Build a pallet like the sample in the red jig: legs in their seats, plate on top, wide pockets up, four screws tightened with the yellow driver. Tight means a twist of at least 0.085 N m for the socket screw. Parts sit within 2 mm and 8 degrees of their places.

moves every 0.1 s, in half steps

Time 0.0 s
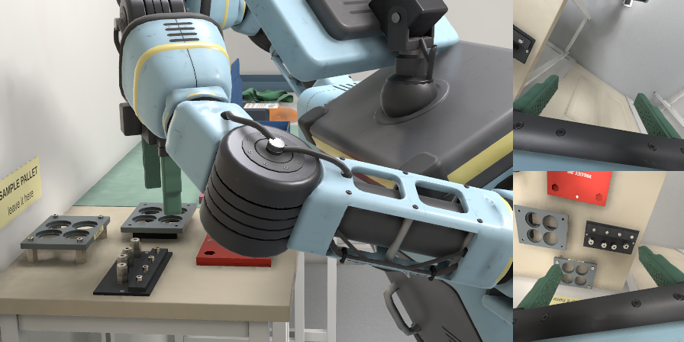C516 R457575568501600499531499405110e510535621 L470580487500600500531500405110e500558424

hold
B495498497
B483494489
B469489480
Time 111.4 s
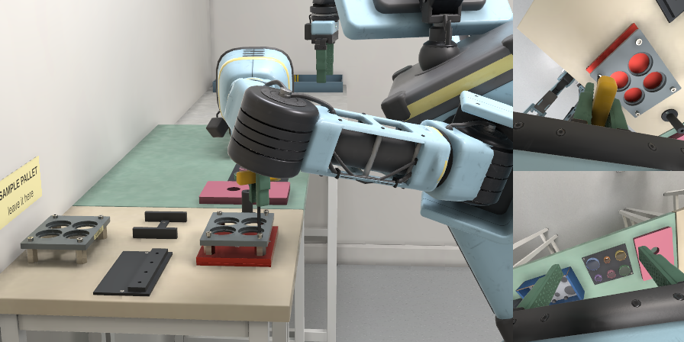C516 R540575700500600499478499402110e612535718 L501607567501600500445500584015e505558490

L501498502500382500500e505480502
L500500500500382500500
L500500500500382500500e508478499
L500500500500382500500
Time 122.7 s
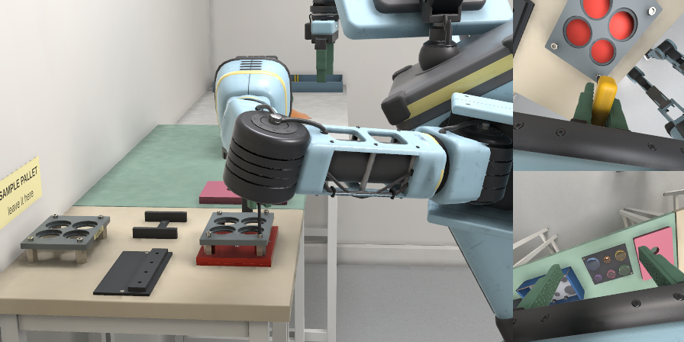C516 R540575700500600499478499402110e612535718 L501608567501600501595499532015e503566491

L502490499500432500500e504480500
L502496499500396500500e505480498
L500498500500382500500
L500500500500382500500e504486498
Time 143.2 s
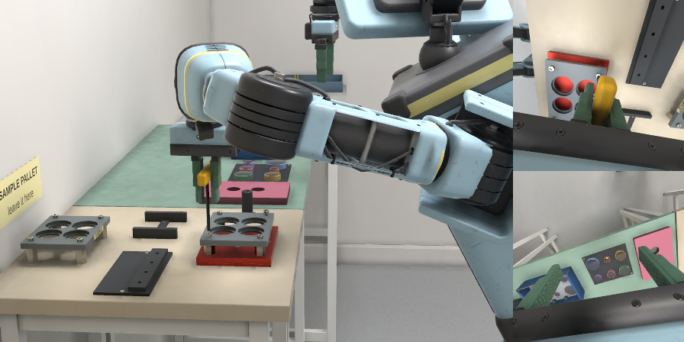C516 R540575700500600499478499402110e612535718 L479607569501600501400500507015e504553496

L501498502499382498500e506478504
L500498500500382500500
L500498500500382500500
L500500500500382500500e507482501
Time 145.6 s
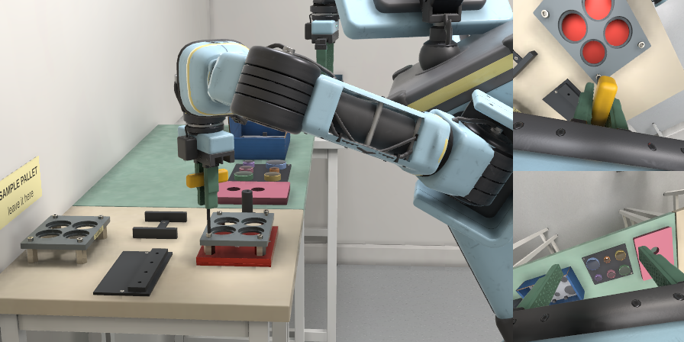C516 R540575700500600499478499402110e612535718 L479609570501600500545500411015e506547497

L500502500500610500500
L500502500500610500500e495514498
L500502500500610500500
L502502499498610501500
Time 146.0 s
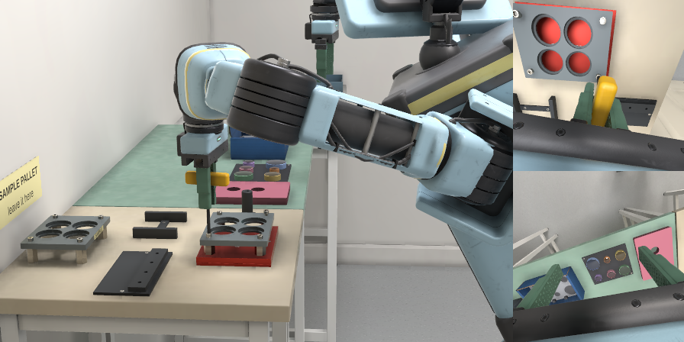C516 R540575700500600499478499402110e612535718 L479609570501600501464501407015e504551496

L501502497498610501500e496514500
L501502497500610500500
L499502498500610500500
L499502498500610500500e496512500
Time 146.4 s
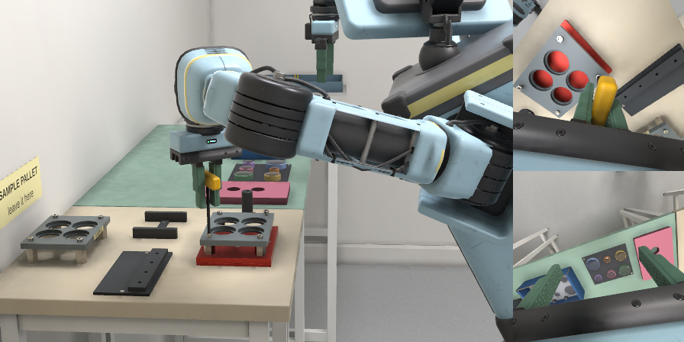C516 R540575700500600499478499402110e612535718 L479609570501600501407501463015e503555496

L499502498498610501500
L499502498498610501500
L499502498498610501500e496512502
L499502498500610500500e500502500
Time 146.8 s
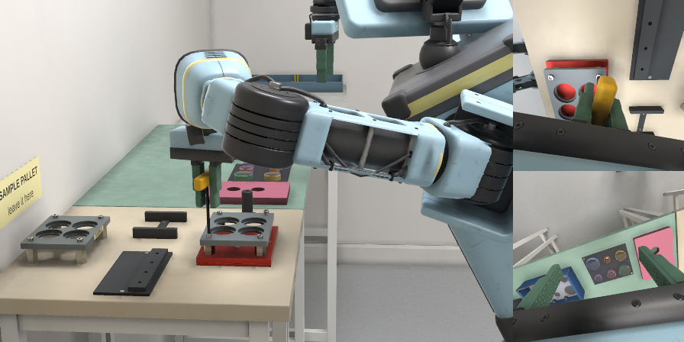C516 R540575700500600499478499402110e612535718 L479609570501600500406501534015e502557496

L499502498500610500500e500500500
L499502498501610502500
L499502498499610503500
L499502498498610501500e496512502
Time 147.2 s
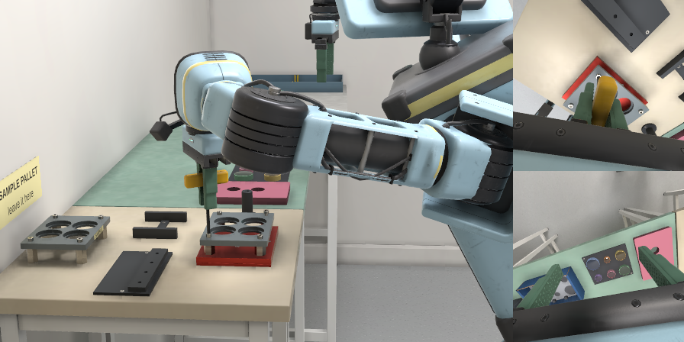C516 R540575700500600499478499402110e612535718 L479609569501600501471499596015e502559495

L499502498498610501500
L499502498500610500500e498506501
L500502500500610500500
L500502500500610500500
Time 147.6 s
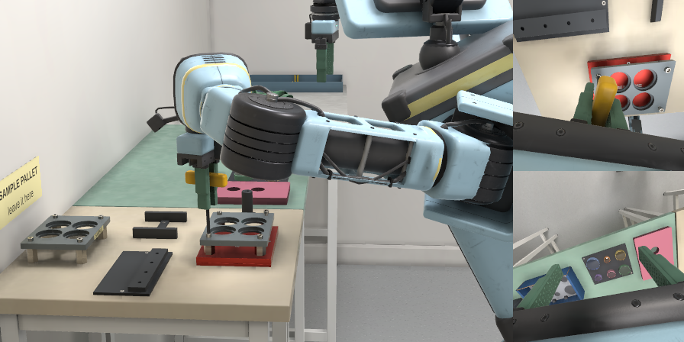C516 R540575700500600499478499402110e612535718 L479609569501600501551499586015e502561496

L500502500498602501500e497508503
L500494500500558500500
L500488500500506500500
L500488500500446500500
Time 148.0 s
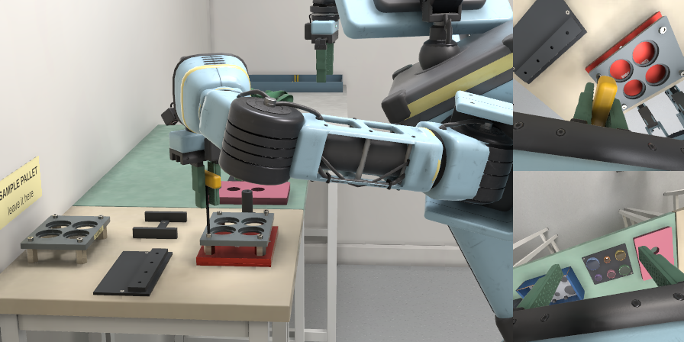C516 R540575700500600499478499402110e612535718 L479608569501600500583499556015e501562496

L500494500500404500500e503488501
L500498500500386500500
L500498500500382500500e504482500
L500498500500382500500
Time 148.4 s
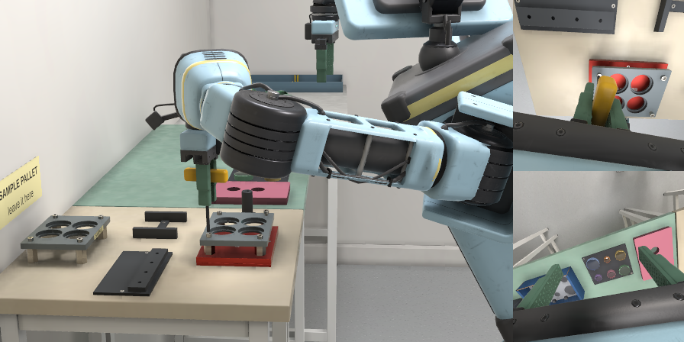C516 R540575700500600499478499402110e612535718 L479607569501600501518499598015e502559496

L500500500500382500500
L500500500499382498500e504484500
L500498500499382498500
L500498500500386500500
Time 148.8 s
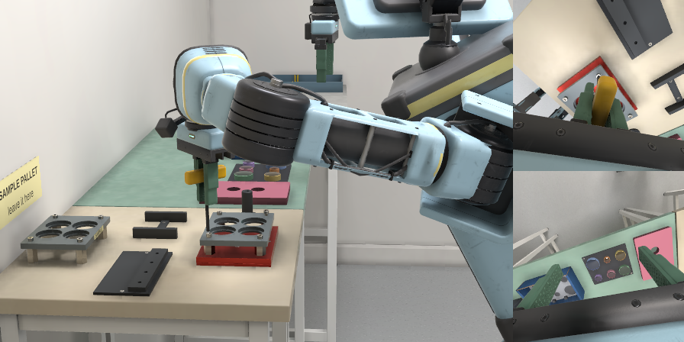C516 R540575700500600499478499402110e612535718 L479607569501600500444500583015e503556496

L503500501500390500500
L500498500500388500500
L500498500500386500500e503486503
L500500500499384498500
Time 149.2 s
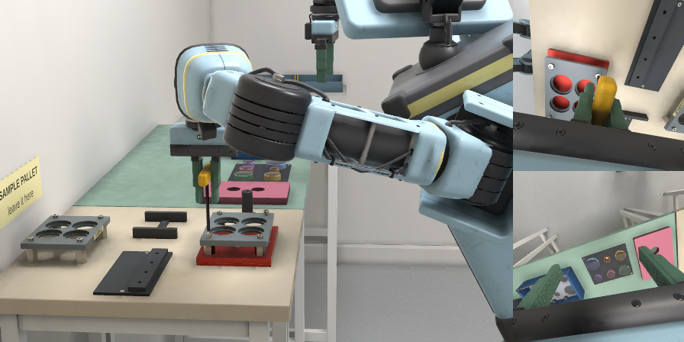C516 R540575700500600499478499402110e612535718 L479607569500600500400500501015e503554496

L500500500499382498500e505482502
L500500500500380500500
L501498502500382500500e507480501
L501498502500382500500
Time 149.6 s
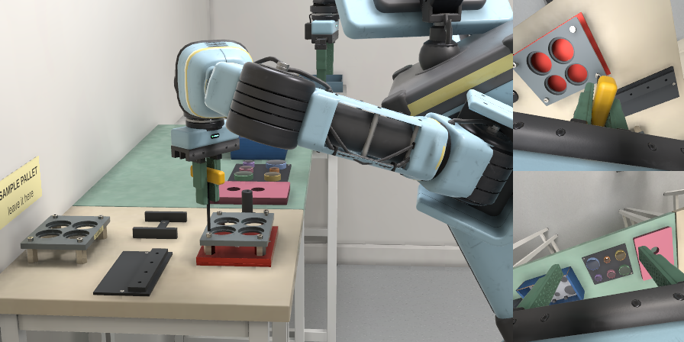C516 R540575700500600499478499402110e612535718 L479607569501600500436501423015e504550496

L498498501500382500500e508478503
L500500500500382500500
L500498500502382499500
L500498500502382499500e508480503
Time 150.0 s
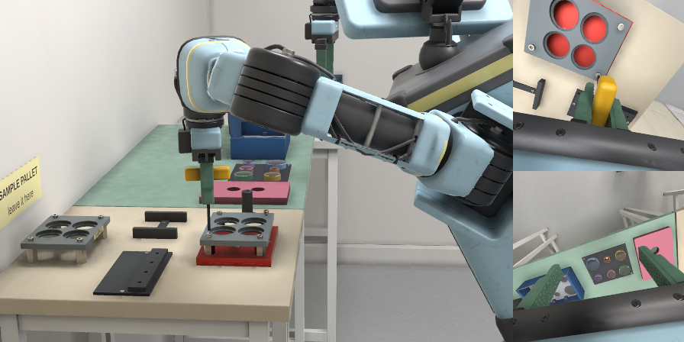C516 R540575700500600499478499402110e612535718 L479607570501600500519500402015e506547497

L498498501500382500500
L500500500500382500500e510474507
L500500500500384500500
L500498500500422500500
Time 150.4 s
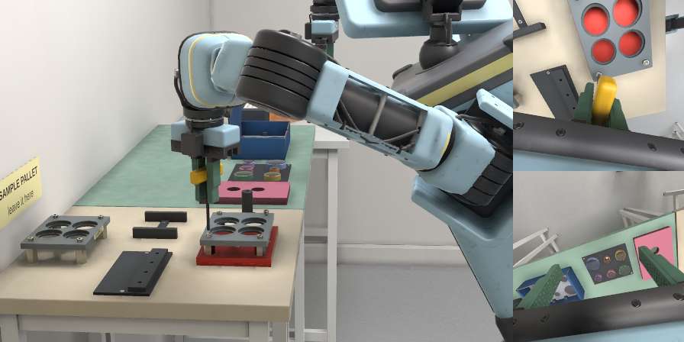C516 R540575700500600499478499402110e612535718 L479606569501600500588500453015e508541498

L500500500500468500500
hold
hold
L500504500
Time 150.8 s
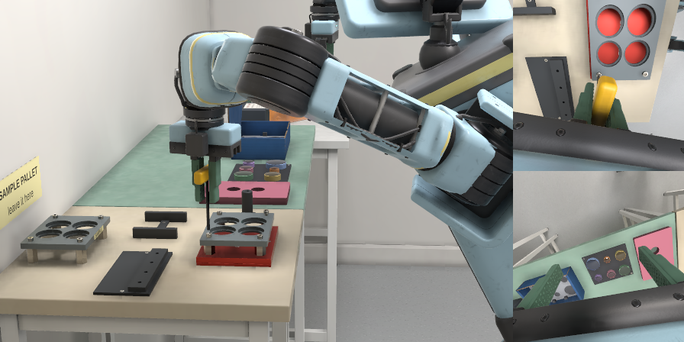C516 R540575700500600499478499402110e612535718 L479606569501600500594500466015e508541498

L502508499
L502512499
L500512500500506500500
L500508500500544500500e496508502
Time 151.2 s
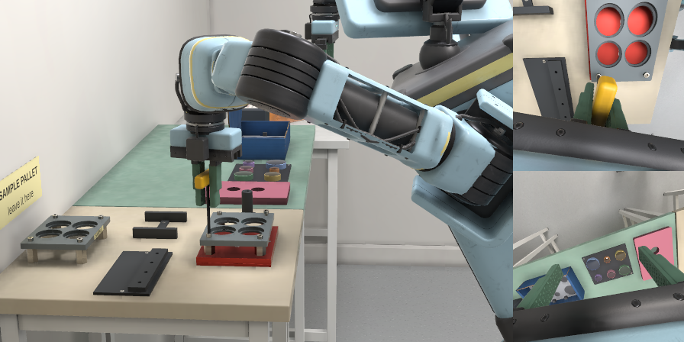C516 R540575700500600499478499402110e612535718 L479609569501600500593500464015e508542498

L500502500500588500500e495514498
L500500500500608500500
L500500500500610500500e491520495
L500500500500610500500
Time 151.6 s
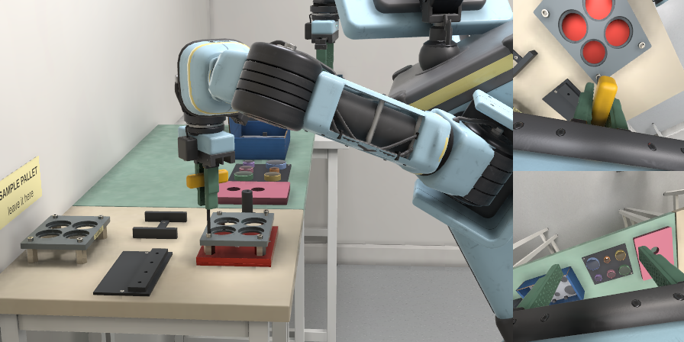C516 R540575700500600499478499402110e612535718 L479609570501600500545500411015e506546497

L500502500500610500500
L502502499500610500500e495516498
L502502499498610501500
L502502499498610501500
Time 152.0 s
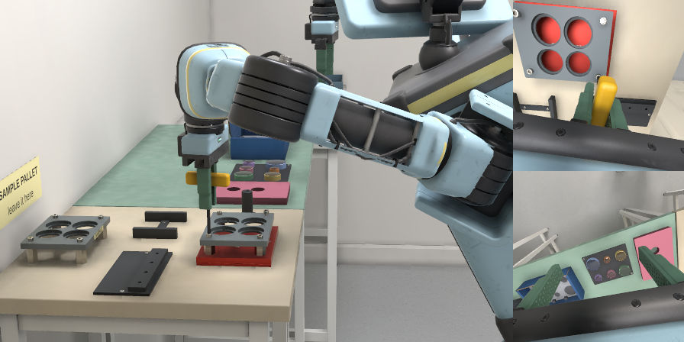C516 R540575700500600499478499402110e612535718 L479609570500600501465501406015e505550496

L501502497499610498500e495516498
L499502498499612498500
L501502497498612501500
L501502497498610501500e497512497
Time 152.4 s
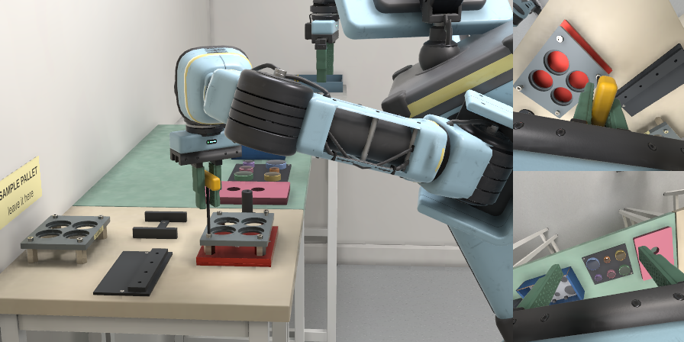C516 R540575700500600499478499402110e612535718 L479609570500600501407501464015e504554496

L499502498500610500500
L499502498500610500500
L499502498498610501500e495516502
L499502498498610501500
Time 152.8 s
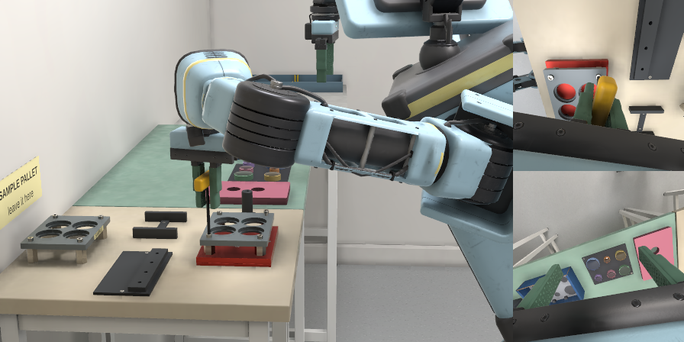C516 R540575700500600499478499402110e612535718 L479609570501600501410500544015e503557495

L499502498498610501500e496512502
L499502498500612500500
L499502498500612500500e498506501
L499502498498610501500
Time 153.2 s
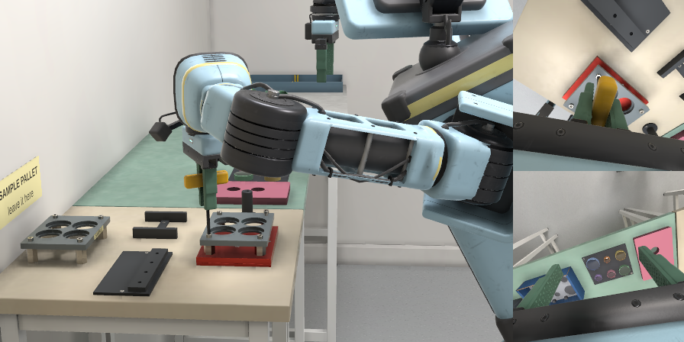C516 R540575700500600499478499402110e612535718 L479609569501600501472499596015e502560496

L500502500499610503500
L499502498500610500500e497512499
L499502498500610500500
L500502500500610500500
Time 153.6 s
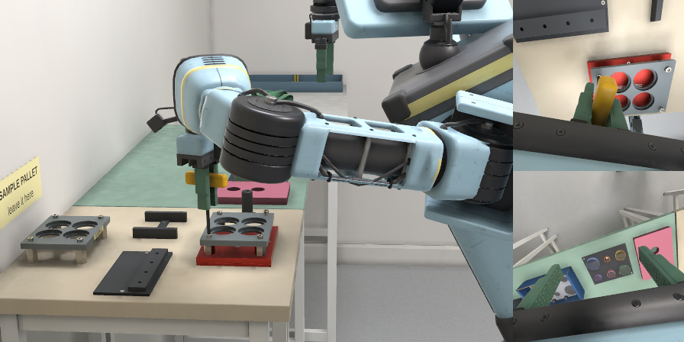C516 R540575700500600499478499402110e612535718 L479609569501600501552499585015e501562496

L500502500498602501500e498508501
L500494500500560500500
L500488500500506500500
L499488498500446500500
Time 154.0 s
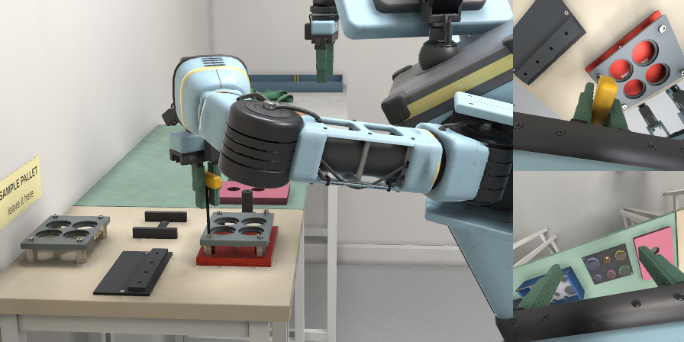C516 R540575700500600499478499402110e612535718 L479608569501600501585499553015e501563496

L502494499500404500500e504486498
L500500500500386500500
L500498500500382500500e503482503
L500500500499382498500
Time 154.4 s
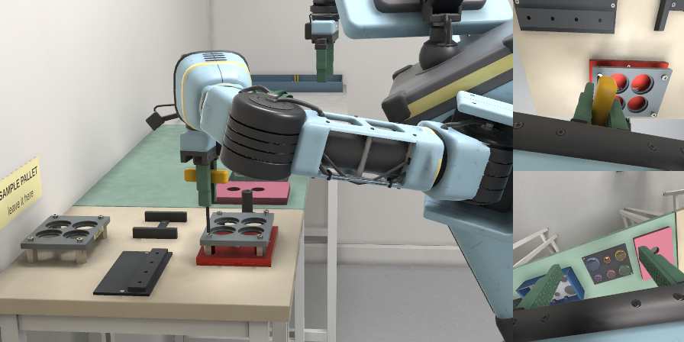C516 R540575700500600499478499402110e612535718 L479607569501600501519499598015e502560496

L501498502500382500500
L501498502500382500500e504482500
L500498500500382500500
L500498500500382500500
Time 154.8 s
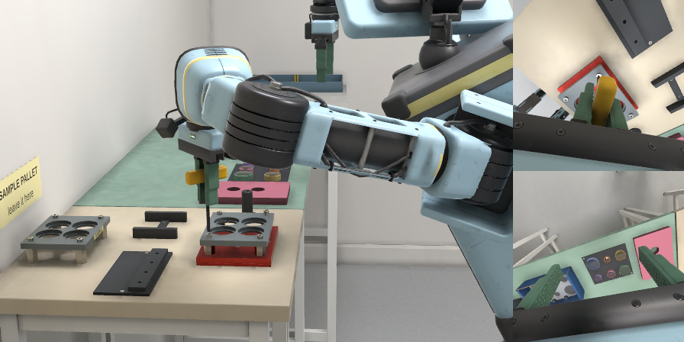C516 R540575700500600499478499402110e612535718 L479607569500600501436500577015e503557496

L500500500499382498500e504486500
L500500500499382498500
L500498500500382500500e507478501
L500498500500382500500
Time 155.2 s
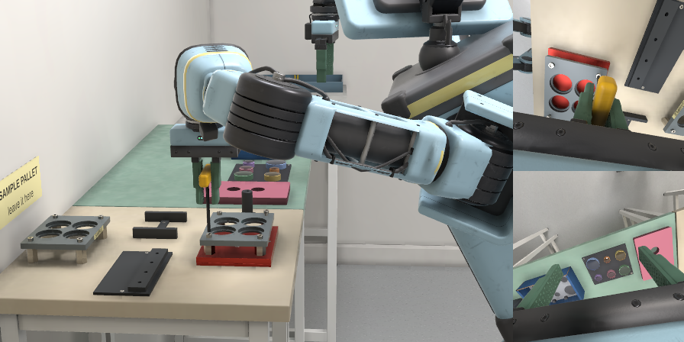C516 R540575700500600499478499402110e612535718 L479607569501600500400501499015e504553496

L501498502500382500500
L500500500500382500500e505484502
L500500500500382500500
L501498502502382499500e508476503
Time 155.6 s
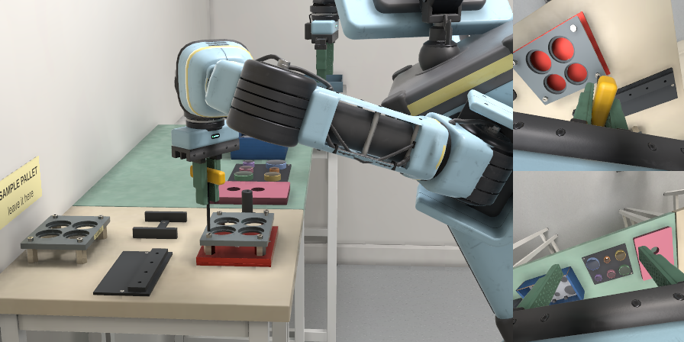C516 R540575700500600499478499402110e612535718 L479607569500600500438500422015e505550496

L500498500502382499500
L498498501500382500500e509476505
L500500500499380498500
L500498500500380500500
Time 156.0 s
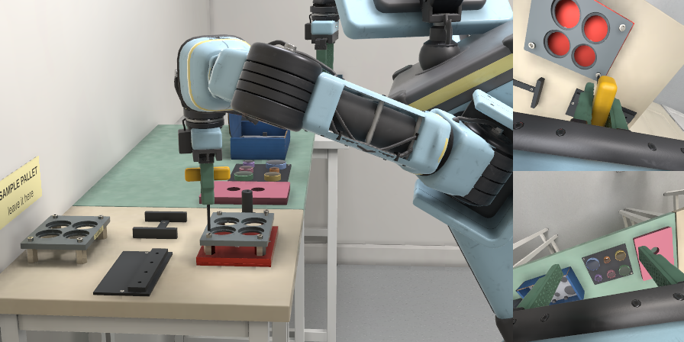C516 R540575700500600499478499402110e612535718 L479607570501600500522500403015e506545498

L500500500500382500500e511476504
L500498500500382500500
L500498500500390500500
L500500500500432500500e506486504
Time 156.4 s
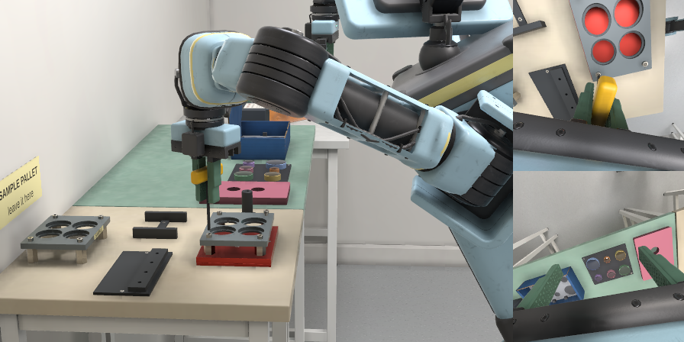C516 R540575700500600499478499402110e612535718 L479606569501600500589499454015e508541499

L500500500500476500500
hold
L500500500
hold
L500504500
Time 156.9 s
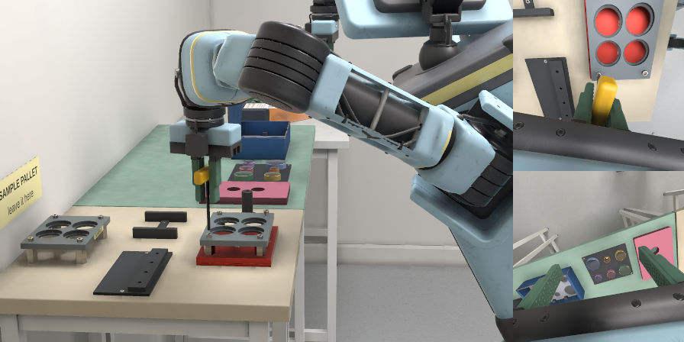C516 R540575700500600499478499402110e612535718 L479607569501600500593499464015e509540499

L500510500500502500500
L500512500
L500512500500510500500
L500508500501548502500
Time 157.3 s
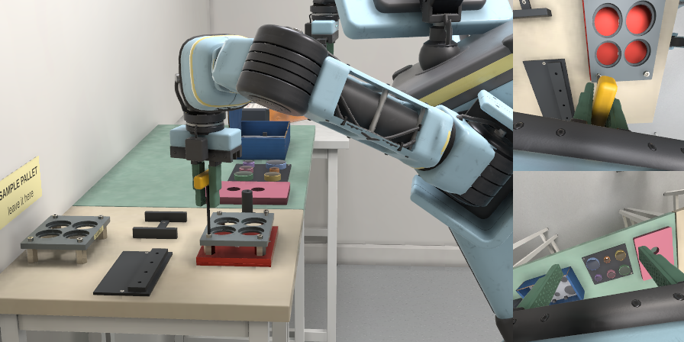C516 R540575700500600499478499402110e612535718 L479609570501600500592499460015e508541499

L500502500501590502500e493516494
L500500500500608500500
L500500500500612500500
L500500500500612500500e492520497
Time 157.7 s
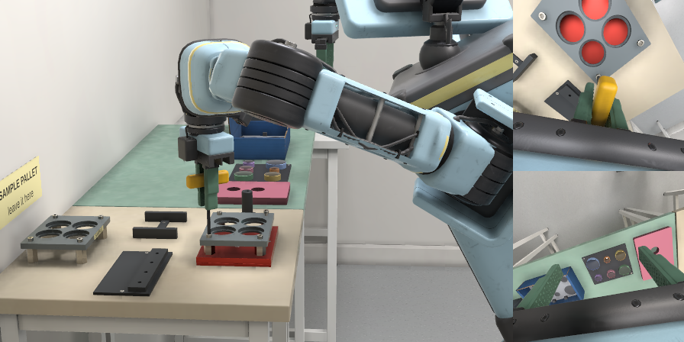C516 R540575700500600499478499402110e612535718 L479609570500600500550500413015e506546497

L500502500500612500500
L500502500500612500500e494518496
L502502499500612500500
L502502499500612500500
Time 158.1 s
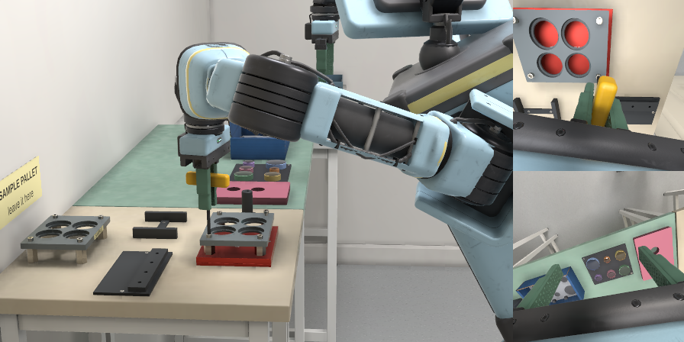C516 R540575700500600499478499402110e612535718 L479609570501600501468501405015e505550496

L502502499498612501500e494516501
L500502500498612501500
L500502500497612499500e496512500
L501502497499612498500
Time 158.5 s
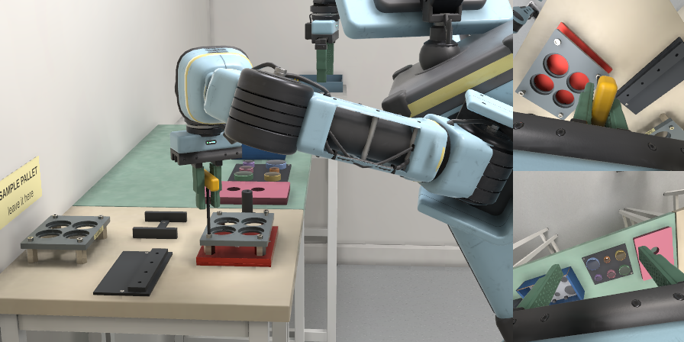C516 R540575700500600499478499402110e612535718 L479609570501600500404501470015e504553496

L501502497500612500500
L501502497500612500500e496516500
L499502498498612501500
L499502498498612501500e496510502
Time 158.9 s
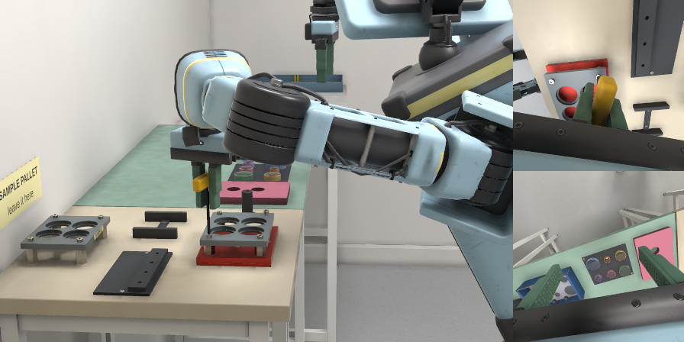C516 R540575700500600499478499402110e612535718 L479609570501600501414500552015e503557496

L499502498498612501500
L499502498500612500500e497510499
L499502498500612500500
L499502498498600501500
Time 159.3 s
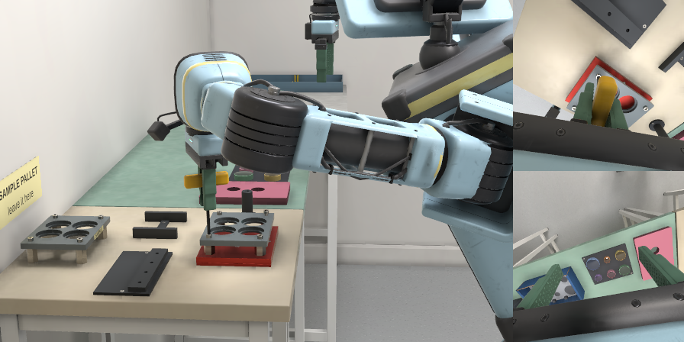C516 R540575700500600499478499402110e612535718 L479609570501600501471500596015e502559496

L499502498498586501500
L499502498500566500500e499506498
L499502498500546500500
L499502498500524500500
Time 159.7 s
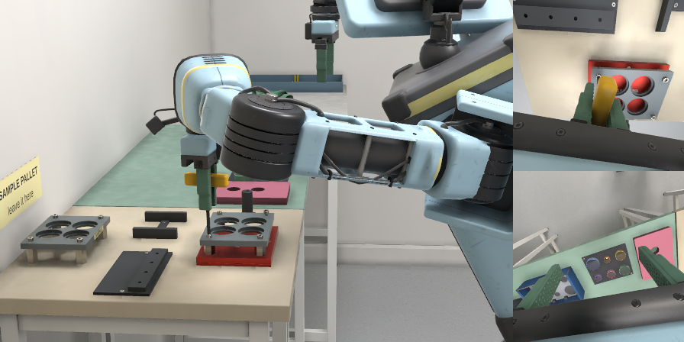C516 R540575700500600499478499402110e612535718 L479609570501600501531499595015e501561496

hold
hold
L499500498498490501500
L499498498498480501500
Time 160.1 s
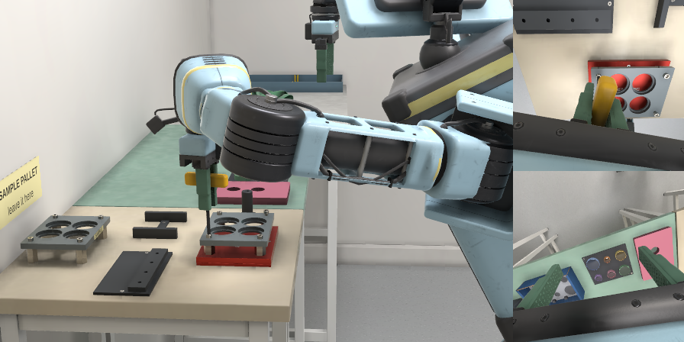C516 R540575700500600499478499402110e612535718 L479609570501600501532499595015e501561496

L499490498498482501500
L499480498500484500500
L502472499500448500500e505476502
L504472505500406500500e509462505
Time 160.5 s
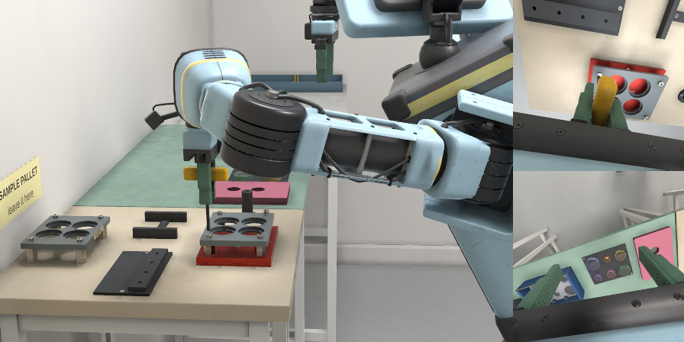C516 R540575700500600499478499402110e612535718 L479606569501600501510499600015e502559496

L510476513498390501500e509456511
L517478519500390500500e507464515
L522486525500394500500e504472518
L527494530499396498500e503474521
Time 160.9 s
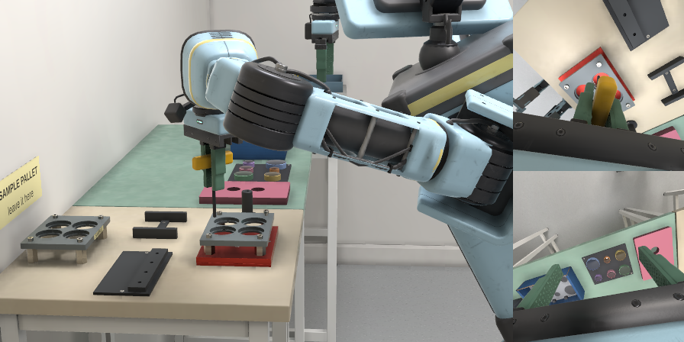C516 R540575700500600499478499402110e612535718 L483601573500600500434500575015e503551499

L528498533499396498500e503474525
L529500535500396500500e503474525
L532500536502396499500e504472529
L533498538502394499500e505472531
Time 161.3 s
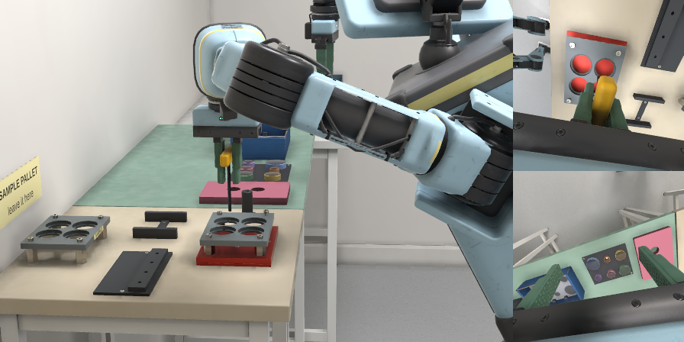C516 R540575700500600499478499402110e612535718 L489601580501600500400501507015e504545505

L534500537500392500500e508470532
L533500538500392500500e511464534
L533500538502392499500e512464536
L532498536502390499500e515464537
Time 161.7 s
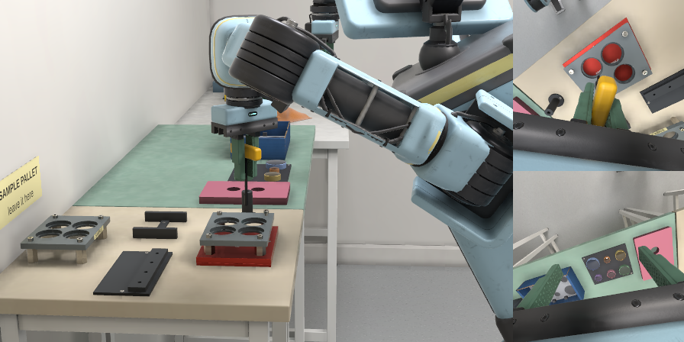C516 R540575700500600499478499402110e612535718 L496601589501600500426501432015e506538512

L531500534502388499500e519462537
L528502533501388497500e522462538
L526502532499388498500e524462539
L520508526500384500500e525464535
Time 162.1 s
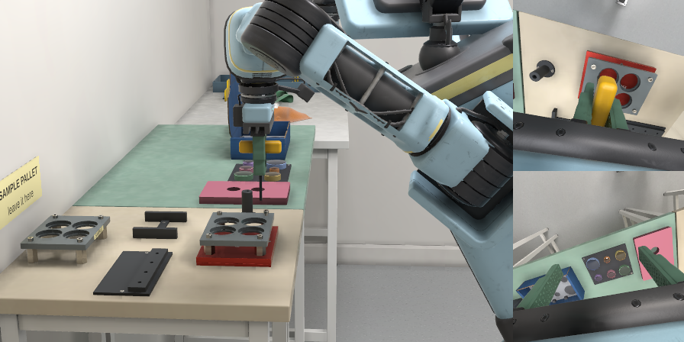C516 R540575700500600499478499402110e612535718 L502602596501600500502500400015e511529521

L514516516500382500500e527466530
L508514507502414499500
L502506504502462499500
L500500500500490500500
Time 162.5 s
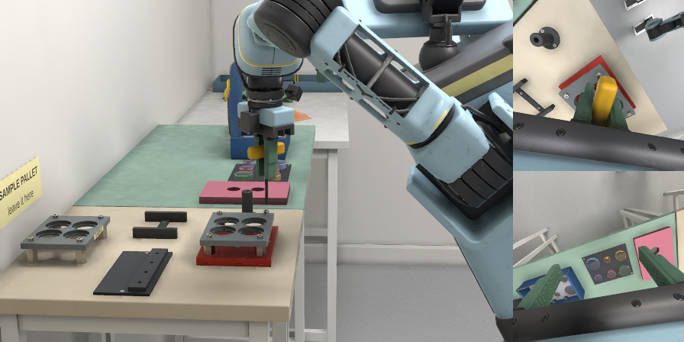C516 R540575700500600499478499402110e612535718 L504604598501600501559500419015e515524525

hold
L500500500
L500502500500508500500
L499508498500520500500e481522491
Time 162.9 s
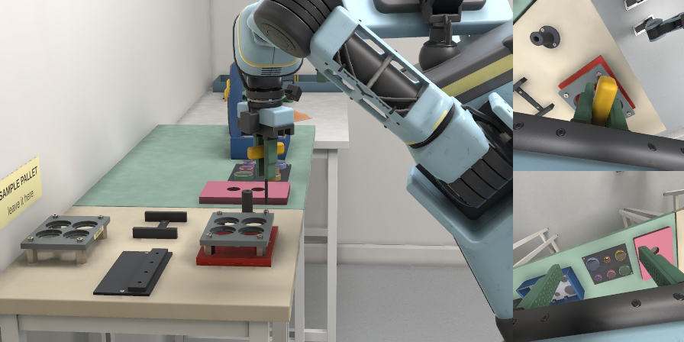C516 R540575700500600499478499402110e612535718 L504604598501600500558500418015e515525525

L499512498501528502500e469538485
L498512496501530502500e469542485
L499512498500522500500e476534491
L499514498e482526495
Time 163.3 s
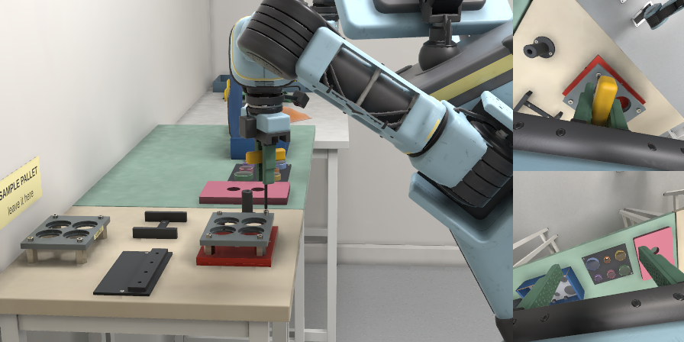C516 R540575700500600499478499402110e612535718 L504607598500600501541500409015e508532522

L500512500498532501500e478536495
L500506500498576501500e475542494
L499502498500606500500
L499502498500616500500e483532492
